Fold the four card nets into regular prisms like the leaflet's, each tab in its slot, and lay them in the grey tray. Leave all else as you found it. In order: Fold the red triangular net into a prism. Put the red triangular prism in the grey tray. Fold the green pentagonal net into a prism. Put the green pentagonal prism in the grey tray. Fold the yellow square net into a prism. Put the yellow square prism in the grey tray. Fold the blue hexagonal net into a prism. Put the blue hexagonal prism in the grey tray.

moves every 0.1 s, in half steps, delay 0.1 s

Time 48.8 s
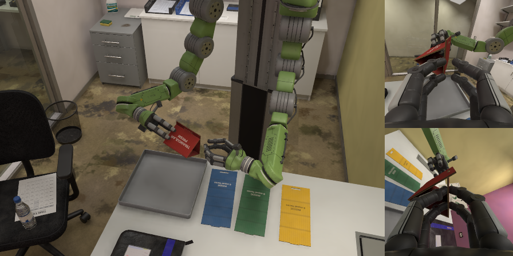C540 R473729512576510435472415455000t518493646i518505646m482505646r482492646e483723603 L510735500417499555555484582010t518513646i518487646m482487647r482513646e582710536

R502550498516532488500 L526526503511498464500
R500550498516532490500 L526526501511496464500
R500550498516530490500 L526526501511496464500
R502550498516530488500 L526526503513498464500
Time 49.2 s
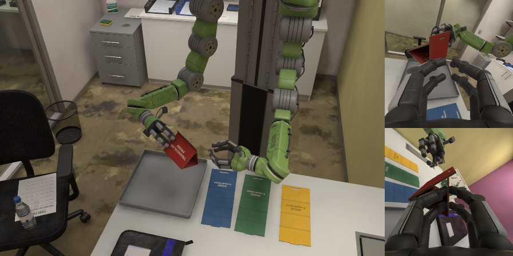C540 R472739511561513422456423453000t518493646i518505646m482505646r482492646e491727610 L516741500417516554546465581011t518513646i518487646m482487647r482513647e585710538

R502548496516532488500 L526526503513498464500
R502548498516532488500 L526526503511496464500
R502548498516530488500 L526526503509494464500
R504548498516530490500 L526526501509494466500
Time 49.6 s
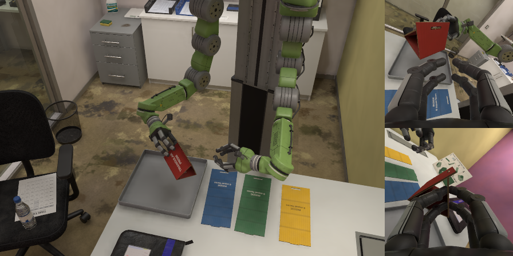C540 R472750510545518412440433456000t518493646i518505646m482505646r482492646e500730617 L521747500422531554533448578011t518513646i518487646m482487647r482513647e586708540

R502550498516532490500 L528528501509492466500
R502550496516532488500 L528528503509490464500
R502548496516532488500 L528526503507488464500
R502546496516530490500 L526526503505486466500
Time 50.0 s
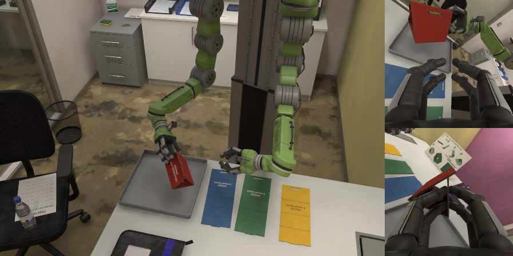C540 R472760509527526407427443463000t518493646i518505646m482505646r482492646e506731622 L527754501428546552514436576011t518513646i518487646m482487647r482513647e587707541

R502548498516530490500 L526528503505486466500
R502548496516532488500 L526528503505484466500
R502548496516530488500 L526528503503484466500
R500538498514526492500 L526528505503482466500
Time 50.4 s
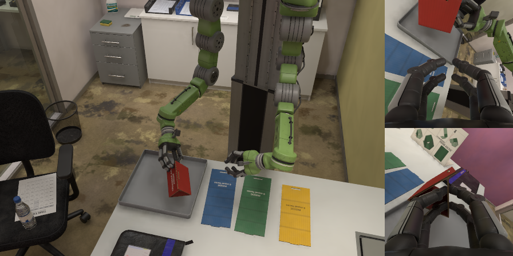C540 R471771508509536407416453474000t518493646i518505646m482505646r482492646e510731626 L532760500435561546490433573011t518513646i518487646m482487647r482513647e588707545

R500528500510520494500 L526526505501482468500
R502514500 L526528505501482468500
R502504500502504498500 L526528503501482468500
L526530503501480468500
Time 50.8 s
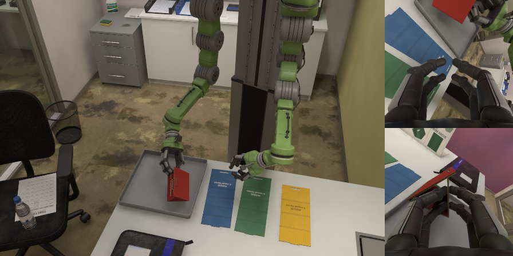C540 R471776507500541409412457481000t518493646i518505646m482505646r482492646e511731628 L538766501446574540466437570011t518513646i518487646m482487647r482513647e588708550

L526528503499480470500
L522524504499482474500
L518516502496486480500
L510508502
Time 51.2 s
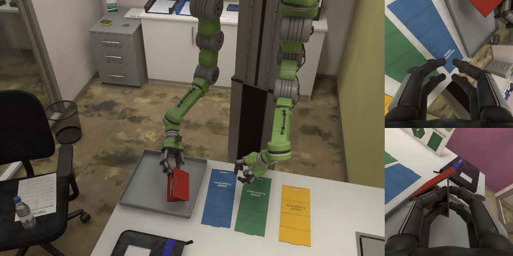C540 R471776507500541409412458481000t518493646i518505646m482505646r482492646e511731628 L543772501456584533445446564011t518513646i518487646m482487647r482513647e589709554

L504502502498498496500
hold
hold
R500516502t500521487i500469479m500473483r500525486 Lt500503500i500497500m500497500r500503500
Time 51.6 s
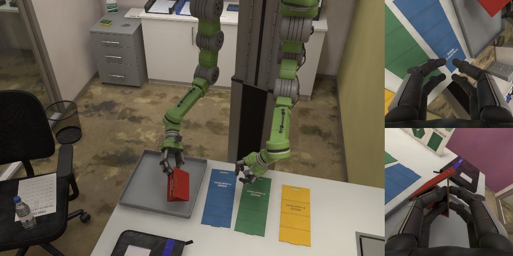C540 R471776507500541409412458481000t518493646i518505646m482505646r482492646e511731628 L544773501459585531442449563011t518513646i518487646m482487647r482513647e589709555

R500532504t500517491i500475485m500478488r500519491 Lt500509500i500491500m500491500r500508500
R500550506500498502500t500514493i500479488m500483491r500515494 Lt500514500i500486500m500486500r500514500
R502558506t500512494i500482490m500486493r500512495 Lt500517500i500482500m500483500r500517500
R506554508498498502500t500511495i500484492m500488494r500510496 Lt500517500i500481500m500481500r500519500
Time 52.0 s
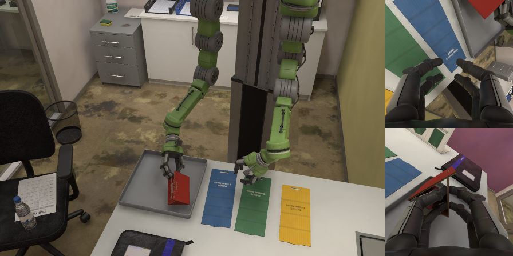C540 R471784508501541409412457480000t518493646i518506646m482505646r482492646e510731626 L544773501459585531442449563030t518524646i518478647m482477647r482522647e589709555

R512540512t500510495i500486493m500490495r500508496 Lt500518500i500481500m500481500r500519500
R516528516t500509496i500487494m500491496r500507497 Lt500518500i500481500m500481500r500520500
R516524516t500508496i500488494m500492496 Lt500518500i500481500m500481500r500520500
R516524514i500489495m500493497 Lt500517500i500481500m500481500r500519500
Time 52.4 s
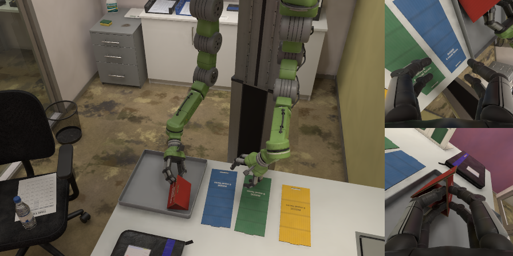C540 R473792510501540409412456480000t519492646i518506646m482505646r482491647e510732625 L544773501459585531442449563075t518546647i518455647m482455647r482545647e589709555

R516522510i500490496 Lt500516500i500481499m500481499r500519499
R516524508i500491496m500494497 Lt500518500i500481500m500481499r500519499
R514524506t500508496r500508496 Lt500515500i500485500m500485499r500515499
R512522506t500508497r500507497 Lt500509500i500491500
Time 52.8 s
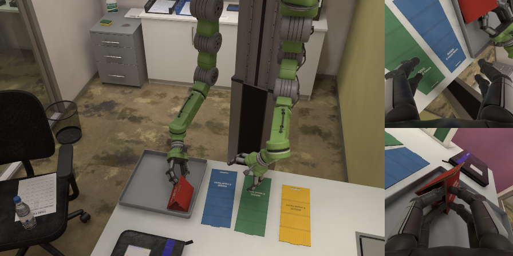C540 R476796512501540408412456480000t519492646i518506646m482505646r482490647e510732626 L544773501459585531442449563121t518568647i518431647m482432647r482569647e589709555

R510518506
R506508504m501496498 Lt500501500
Ri501491497r500509496
Rt500508496
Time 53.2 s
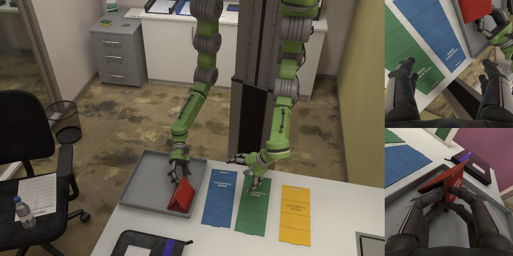C540 R478799512501540408412456480000t519491647i518506646m482505645r482489648e510732626 L544773501459585531442449563126t518574647i518426647m482426646r482574646e589709555

Rm501497499
Rt500506497i500493498r500507497 L502500502
Rt500502499i500498499m500499500r500502499 L506506502498494494500
Rt500499500i500501500m500501500r500499500 L512512502498488488500
Rt500499500r500499500 L518520502494484482500
Rt500498500i500502500m500502500r500498500 L524526503492480478500
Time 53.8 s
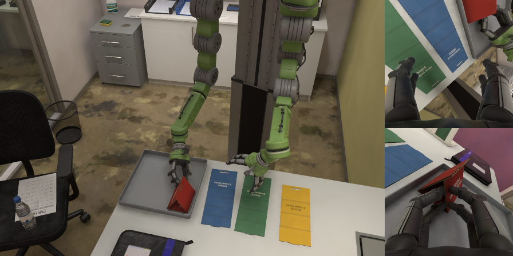C540 R478799513501540408412456480001t519490647i518507646m482505646r482488648e510732626 L545775501461587529437451561126t518574647i518426647m482426646r482574646e589709556

Rt500498500i500503500m500503500r500498500 L526530505491476476500
Rt500497500i500504500m500504500r500497500 L526528505491474476500
L526528503489476476500e507514530
Rt500499500i500503501m500504500r500499499 L526528503489476476500e507514528
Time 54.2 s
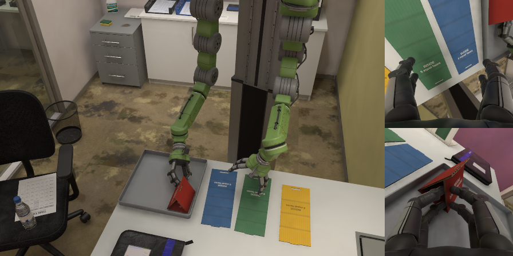C540 R478799512501541409412456480006t519488647i518510646m482508646r482485648e510732626 L550781501472594519422466552126t518574647i518426647m482426646r482574646e590711562

R504500508m500504501r500501499 L524528505488476478500e507512526
R506498516r500502499 L524528503488474478500e505508524
R507500526i500501500 L526530505488476478500
R507496532 L524528503488476478500
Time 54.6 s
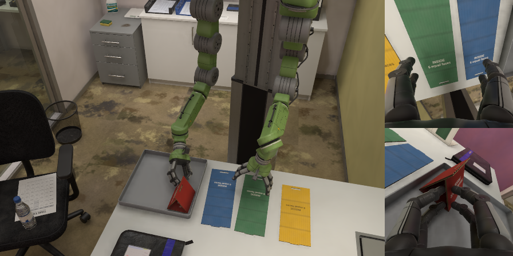C540 R478799514501541409412456480010t519486647i518512646m482512646r482485647e511733627 L556787501485599508409483539126t518574647i518426647m482426646r482574646e591713567

R509488534m500501500 L520524504490480480500
R507476530 L516518502492484486500
R506454518 L510510502496492492500
R502436508
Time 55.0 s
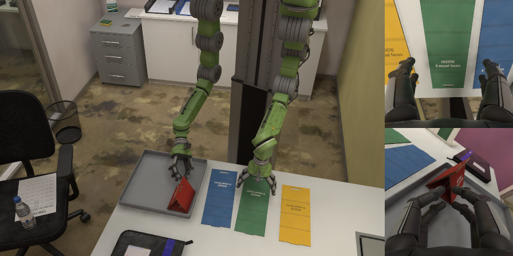C540 R480797520501541409412456480011t519486647i518513646m482513647r482486647e515732633 L560792501498600501403498526126t518574647i518426647m482426646r482574646e592714570

R502436502
R500450502
R500472500
hold
